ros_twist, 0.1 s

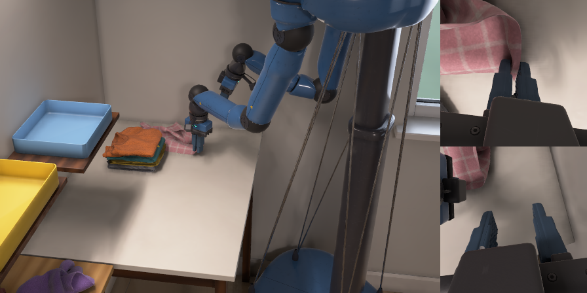R 468 -94 186, 37 -2 -93, 18 -98 9, 44. L 507 25 29, 4 1 -100, -100 6 -4, 9. Base. Camera -522 1747 1232, 41 -76 -51, -88 -48 0

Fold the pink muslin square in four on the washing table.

right_twist: {linear: {x: 0.000, y: 0.000, z: 0.000}, angular: {x: 0.00, y: 0.00, z: 0.00}}
right_gripper: {position: 0.044}
left_twist: {linear: {x: -0.119, y: 0.054, z: 0.001}, angular: {x: -0.05, y: 0.04, z: 0.14}}
left_gripper: {position: 0.005}
cmd_vel: {linear: {x: 0.000, y: 0.000}, angular: {z: 0.00}}
